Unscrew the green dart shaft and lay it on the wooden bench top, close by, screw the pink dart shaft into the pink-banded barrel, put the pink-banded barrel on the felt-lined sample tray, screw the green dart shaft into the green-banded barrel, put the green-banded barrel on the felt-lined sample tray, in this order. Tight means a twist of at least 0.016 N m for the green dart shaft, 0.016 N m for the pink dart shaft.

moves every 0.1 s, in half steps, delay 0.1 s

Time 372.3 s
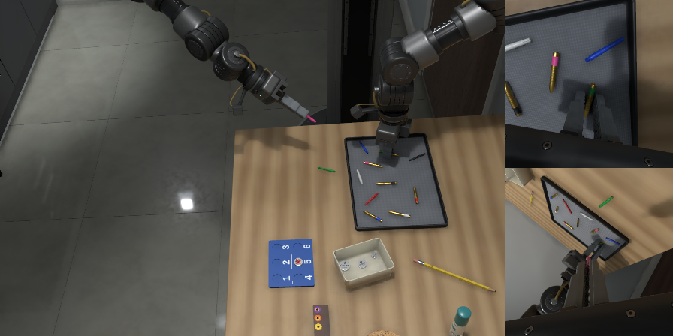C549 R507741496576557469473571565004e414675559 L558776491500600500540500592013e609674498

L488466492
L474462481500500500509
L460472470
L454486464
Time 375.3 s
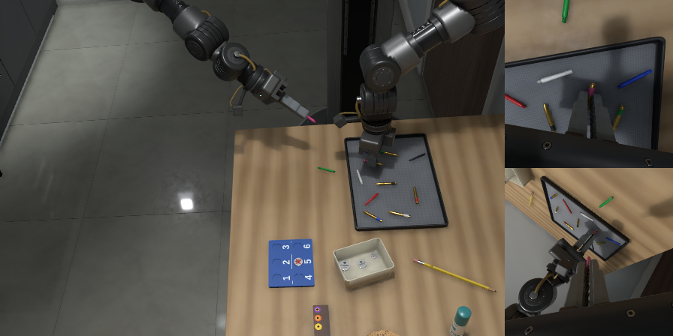C549 R507741496576557469473571565004e414675559 L547773482500600500540500592006e597674499

L478450506509498522500
L468456511513498529500
L458466512513498532500
L451468514515498534500
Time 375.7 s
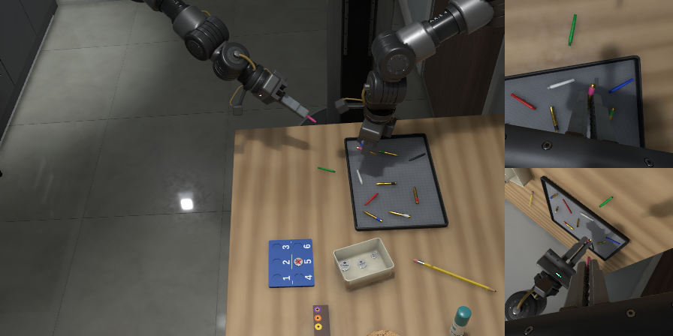C549 R507741496576557469473571565004e414675559 L541763484483598507539500592006e605670498

L445472517515498534500
L442472517514500535500
L444472518514500535500
L444472518513498532500
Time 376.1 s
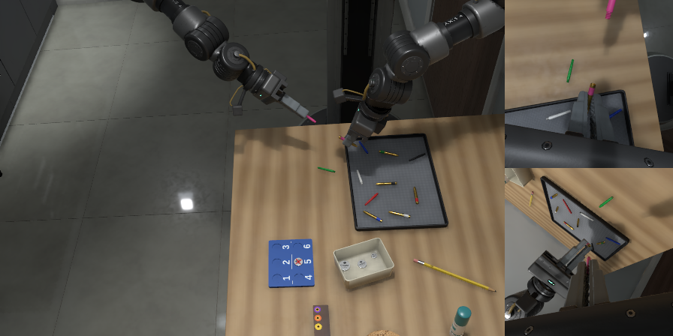C549 R507741496576557469473571565004e414675559 L530757487460590516538500592006e613674497

L451474517509498522500
L459476514506500514500
L469480512
L480486509
